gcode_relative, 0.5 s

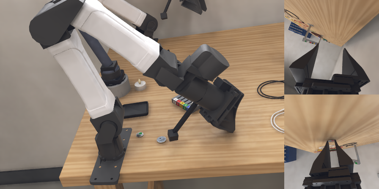R 352 -234 13, 61 32 -72, -46 89 1, 19. L 285 330 122, 81 -27 -52, 18 96 -22, 75. Camera 352 -939 573, -23 82 -52, 97 16 -19

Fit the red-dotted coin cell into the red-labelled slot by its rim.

T1 G91 G1 X-9.1 Y7.1 Z26.2 A1.2 B12.9 C-9.0 S17.1
